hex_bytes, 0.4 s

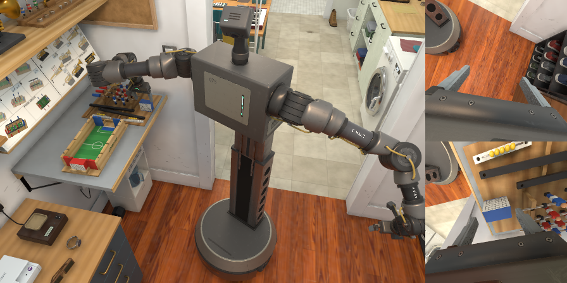R -419 1022 1420, 5 98 21, -97 0 23, 82. L 717 1172 655, 12 90 42, 99 -9 -10, 110. Base. Camera 2074, -1 70 72, 100 2 0

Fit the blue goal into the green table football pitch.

7F5808940800800800400800800800800800800000800800800
